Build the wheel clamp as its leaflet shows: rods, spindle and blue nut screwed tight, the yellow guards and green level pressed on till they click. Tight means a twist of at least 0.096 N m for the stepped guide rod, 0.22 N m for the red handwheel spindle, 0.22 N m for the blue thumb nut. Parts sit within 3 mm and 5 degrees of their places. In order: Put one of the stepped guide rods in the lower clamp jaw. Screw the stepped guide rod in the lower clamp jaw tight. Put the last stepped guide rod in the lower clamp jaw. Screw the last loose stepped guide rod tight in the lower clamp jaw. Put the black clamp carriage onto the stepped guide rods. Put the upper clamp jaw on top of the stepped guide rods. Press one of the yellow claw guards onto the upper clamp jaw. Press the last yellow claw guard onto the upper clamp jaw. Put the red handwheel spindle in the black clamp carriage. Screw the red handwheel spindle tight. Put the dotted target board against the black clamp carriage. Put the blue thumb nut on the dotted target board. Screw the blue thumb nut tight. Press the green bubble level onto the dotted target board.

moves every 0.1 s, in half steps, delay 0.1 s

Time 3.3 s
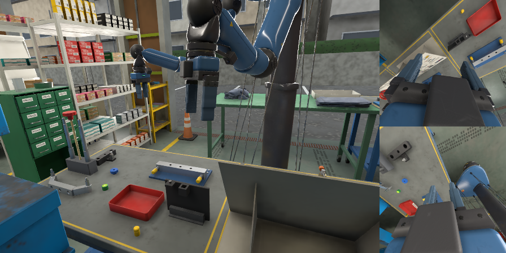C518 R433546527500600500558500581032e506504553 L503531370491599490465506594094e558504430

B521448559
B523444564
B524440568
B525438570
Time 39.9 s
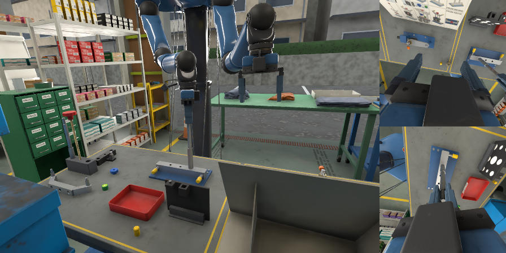C518 R496559446500600500490500400015e466495521 L551531404501599487408506539094e545504485

R498500502500610500500
R498500502500608500500
R499500504500608500500
R499500504500610500500
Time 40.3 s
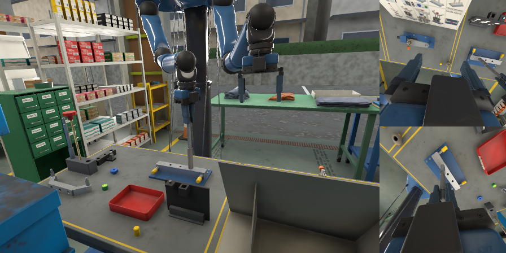C518 R496559446500600500420500440015e466495521 L551531404501599487408506539094e545504485

R499500504500610500500
R499500504500608500500
R501500504502608500500
R501500504502610500500
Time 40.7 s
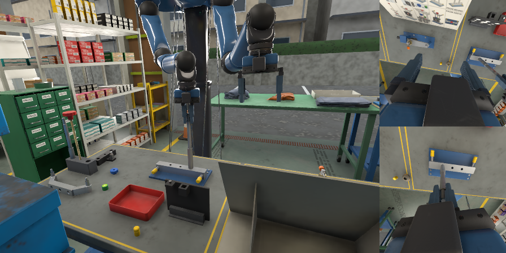C518 R495559446500600499402500518015e466495521 L551531403501599487408506539094e545504485

R501500504500610500500
R501500504500608500500
R501500504500608500500
R501500504500608500500
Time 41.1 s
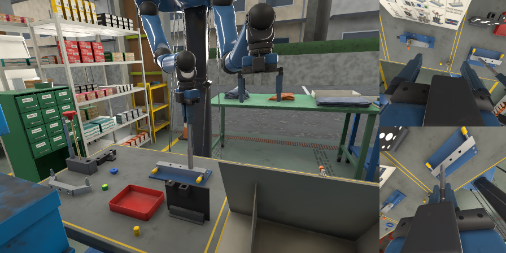C518 R495559446500600500447500585015e466495521 L551531404501599487408506539094e545504485

R503500504500608500500
R503500504500610500500
R502500502500610500500
R502500502500598500500
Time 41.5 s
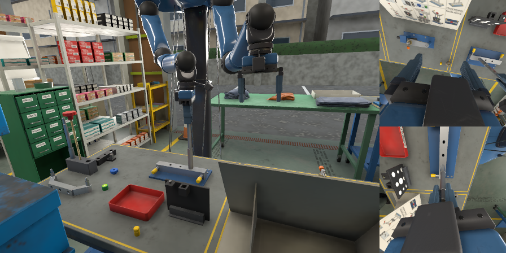C518 R495559446500600500516500599015e466495521 L551531404501599487408506539094e545504485

R502500502500558500500
hold
R500500502500502498500
hold
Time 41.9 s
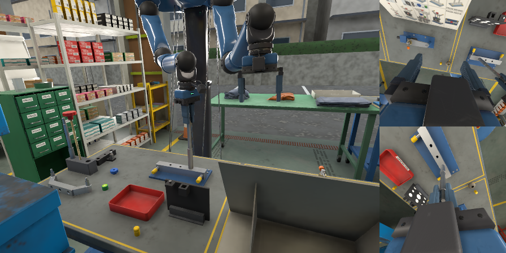C518 R495559447500600500567500574015e466495521 L551531404501599487408506539094e545504485

R502500502500500500500
hold
hold
R502500502500500500514
R502500502500500500509
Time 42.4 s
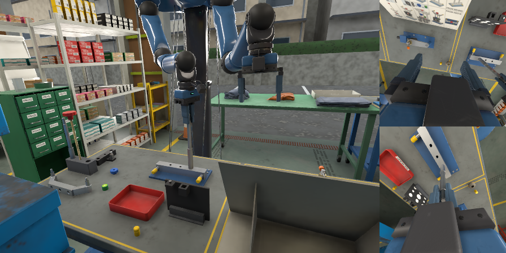C518 R495559447500600500567500574015e466495521 L551531404501599487408506539094e545504485

hold
R500500500
hold
hold
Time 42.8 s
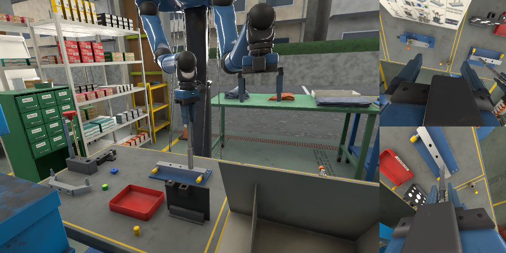C518 R496559447500600500567500574026e466495521 L551531404501599487408506539094e545504485

R498498500500488500500
R500498500500448500500
R500500500500412500500
R500500500500396500500
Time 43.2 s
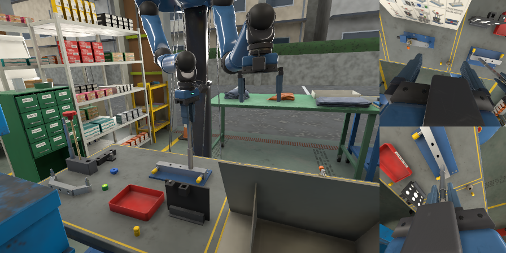C518 R495559447500600500553500585024e466495521 L551531404501599487408506539094e545504485

R500500502500392500500
R500500502500390500500
R500500500500390500500
R500498500500390500500
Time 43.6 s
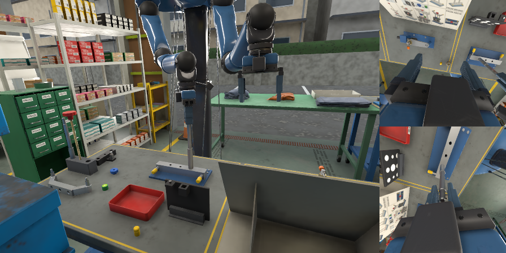C518 R495559447500600500476500597024e466495521 L551531404501599487408506539094e545504485

R500498500500392500500
R500500502500392500500
R500500502500390500500
R500500500500390500500
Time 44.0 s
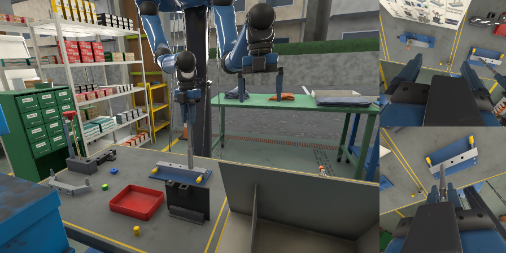C518 R495559447500600500418500557024e466495521 L551531404501599487408506539094e545504485

R500500500500392500500
R498498500500392502500
R498498500500392502500
R500500500500390500500
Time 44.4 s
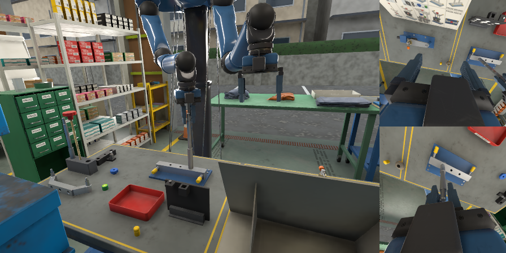C518 R495559447500600500405500468024e466495521 L551531404501599487408506539094e545504485

R500500502500390500500
R500500502500392500500
R500498500500392500500
R500498500500390500500
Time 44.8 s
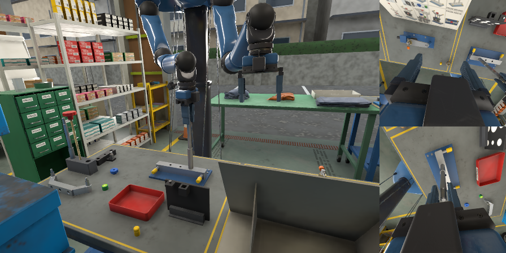C518 R495559447500600500460500409024e466495521 L551531404501599487408506539094e545504485

R500500500500390500500
R500500500500392500500
R500498500500392500500
R500498500500392500500
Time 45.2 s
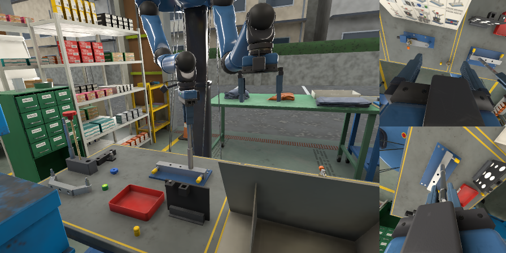C518 R495559447500600500540500408024e466495521 L551531404501599487408506539094e545504485

R500500500500392500500
R500500502500390500500
R500498502500400500500
R500500500500442500500
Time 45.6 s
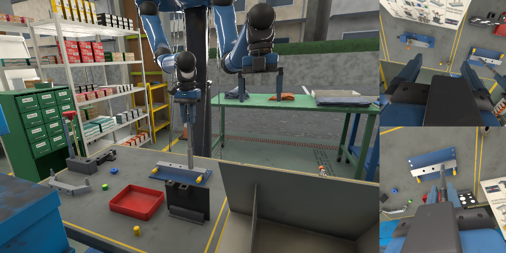C518 R495559447500600500595500468024e466495521 L551531404501599487408506539094e545504485

R500500500
R500498500500498500500
R500498500500500500492
hold
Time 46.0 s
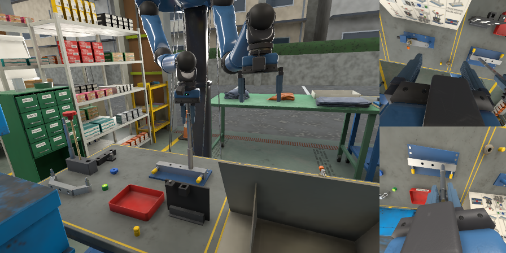C518 R495559447500600500600500493024e466495521 L551531404501599487408506539094e545504485

hold
hold
R500500500500500500493
hold
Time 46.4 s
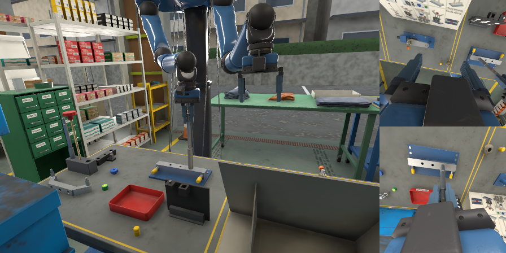C518 R495559447500600500600500493016e466495521 L551531404501599487408506539094e545504485

R500500502498510500493
R500500502498550500500
R500500500500590500500
R500500500500606500500
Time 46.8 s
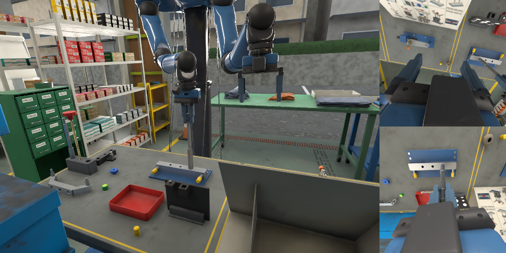C518 R495559447500600500597500477016e466495521 L551531404501599487408506539094e545504485

R500500502500610500500
R498500502500610500500
R498500502500610500500
R498500502500610500500
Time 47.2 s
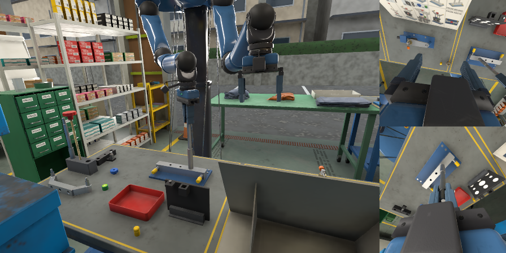C518 R496559447500600500549500413015e466495521 L551531404501599487408506539094e545504485

R498500502500610500500
R498500502500610500500
R498500502500610500500
R498500502500608500500
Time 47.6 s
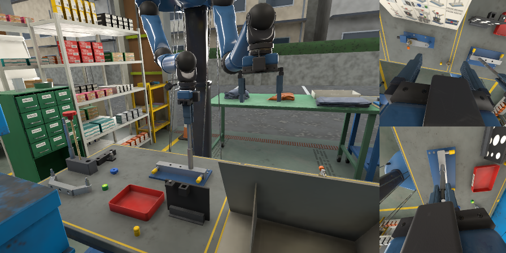C518 R496559446500600500469500405015e466495521 L551531404501599487408506539094e545504485

R498500502500610500500
R499500504500610500500
R499500504500610500500
R499500504500610500500
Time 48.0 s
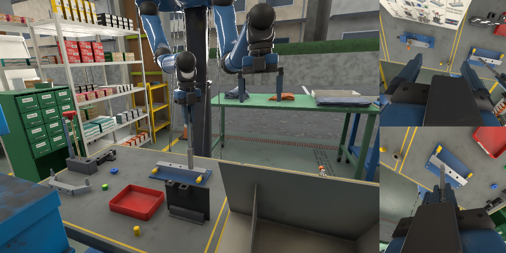C518 R495559446500600500405500469015e466495521 L551531403501599487408506539094e545504485

R499500504500610500500
R501500504500608500500
R501500504500608500500
R501500504500610500500
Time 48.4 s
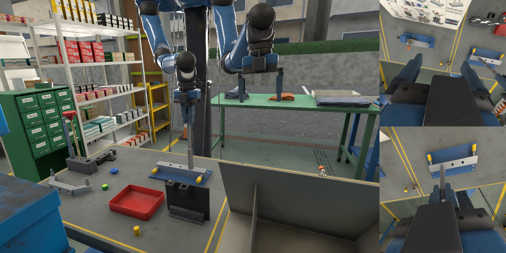C518 R495559446500600500413500549015e466495521 L551531404501599487408506539094e545504485

R501500504500612500500
R498500502500612500500
R498500500500610500500
R498500502500610500500
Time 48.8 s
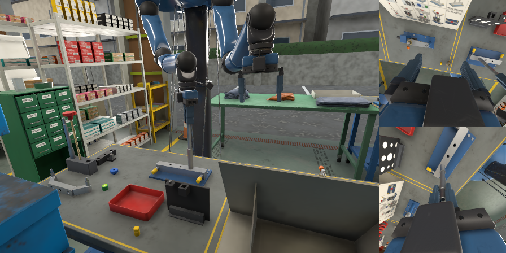C518 R496559447500600500467500594016e466495521 L551531404501599487408506539094e545504485

R498500502500608500500
R498500502500592500500
R498500502500574500500
R500500502500554500500
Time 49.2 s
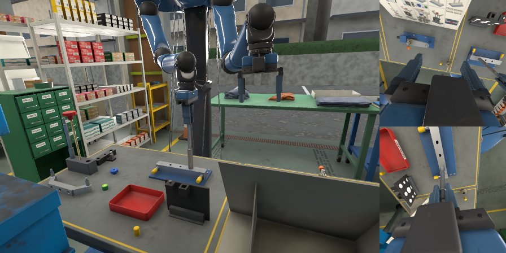C518 R495559447500600500548500588016e466495521 L551531404501599487408506539094e545504485

R500500502500538500500
R502500502500520500500
hold
hold
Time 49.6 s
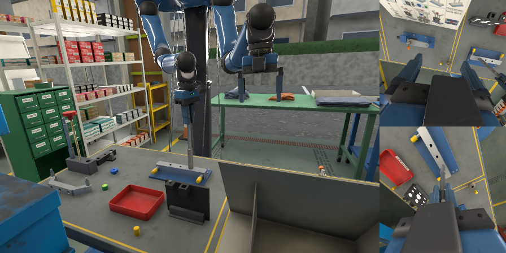C518 R495559447500600500567500575016e466495521 L551531404501599487408506539094e545504485

hold
hold
R500500500
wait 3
R500500500500500500515
R500500500500500500510
hold
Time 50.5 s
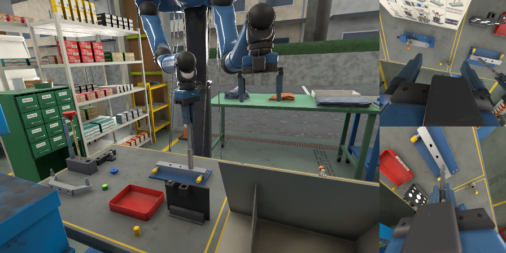C518 R495559447500600500567500574016e466495521 L551531404501599487408506539094e545504485

hold
hold
hold
hold
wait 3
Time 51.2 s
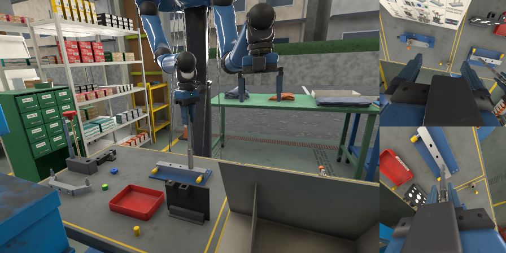C518 R495559446500600500567500574026e466495521 L551531404501599487408506539094e545504485

hold
R500500500
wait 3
R500500500500472500500
R500500500500428500500
R500498502500400500500
R500498502500394500500
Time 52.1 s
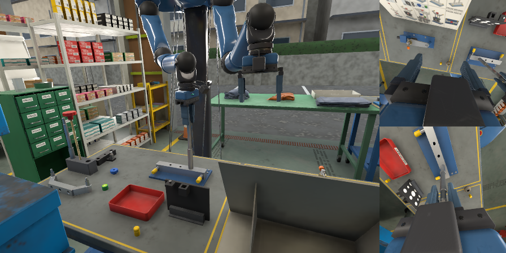C518 R495560446500600500554500584026e466495521 L551531404501599487408506539094e545504485

R500500502500392500500
R498500500500392500500
R498500500500392500500
R500500500500394500500
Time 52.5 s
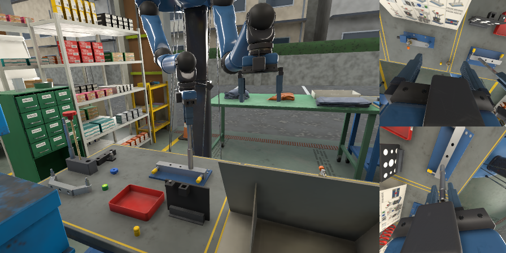C518 R495559446500600500467500594026e466495521 L551531404501599487408506539094e545504485

R500500502500394500500
R500500502500392500500
R500500502500392500500
R500498500500392500500
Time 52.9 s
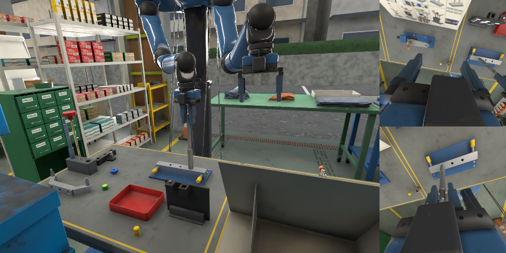C518 R495560447500600499409500541026e466496521 L551531404501599487408506539094e545504485

R500498500500392500500
R500500502500394500500
R500500502500394502500
R500500500500406502500
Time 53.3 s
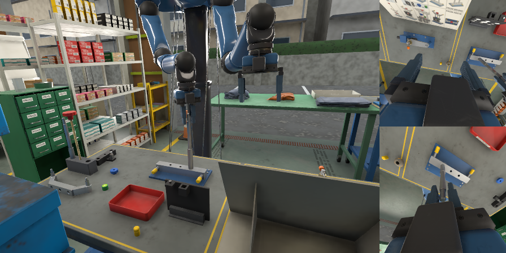C518 R495559447501600500404501471026e466496521 L551531404501599487408506539094e545504485

R500498500500446500500
hold
R500500500500498500500
hold
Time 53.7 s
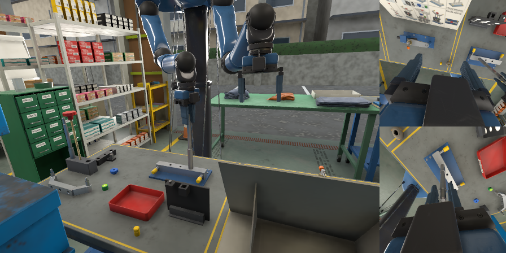C518 R495559447500600500433500426026e466495521 L551531404501599487408506539094e545504485

hold
R500498500500500500475
hold
hold
hold
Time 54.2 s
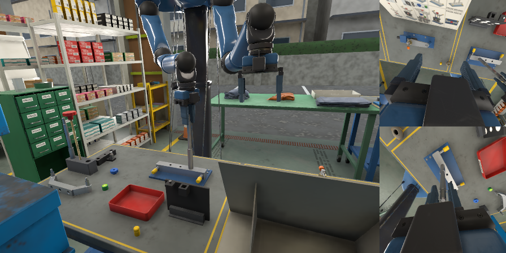C518 R495559447500600500434500425026e466495521 L551531404501599487408506539094e545504485

hold
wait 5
R500500500500504500500
R500500500500516500500
R500500502500528500500
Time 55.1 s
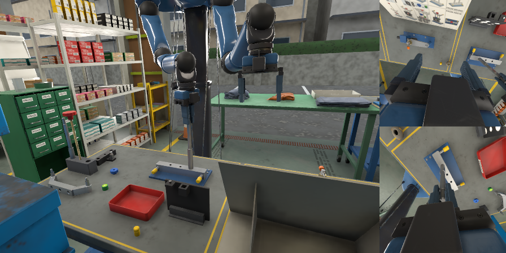C518 R495559446500600500433500426015e466495521 L551531404501599487408506539094e545504485

R500500500500492500500
hold
hold
hold
